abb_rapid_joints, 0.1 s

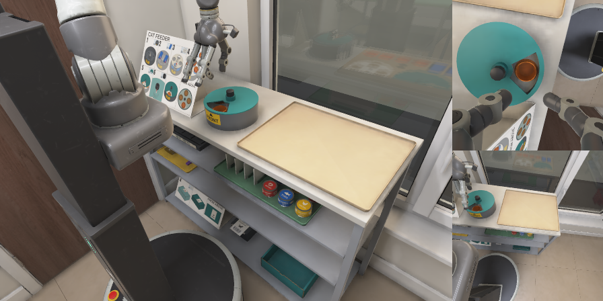R joints -69 24 -72 126 16 58 139, 465 44 235, 1 1 -100, -100 -5 -1, 41, tips 0 -33 176, 30 124 157, 0 31 178, -30 125 157. Torso joints 825. Base. Camera -212 -649 649, 54 56 -63, 66 -75 -9
MoveAbsJ [-68.9,24.0,-71.8,126.5,15.8,57.8,139.1], vmax, fine, tool0;
g_MoveTo 41.1;
Set_thumb [0.0,-33.1,176.0];
Set_index [30.3,124.3,157.4];
Set_middle [0.0,31.3,177.8];
Set_ring [-30.3,124.5,156.8];
Set_torso [825.1];
Set_base [0.0,0.0,0.0];

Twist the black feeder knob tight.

MoveAbsJ [-68.6,24.3,-71.5,126.3,15.7,58.2,139.0], vmax, fine, tool0;
g_MoveTo 41.2;
Set_thumb [0.0,-33.0,175.9];
Set_index [30.3,124.3,157.7];
Set_middle [0.0,31.1,177.5];
Set_ring [-30.3,124.3,157.5];
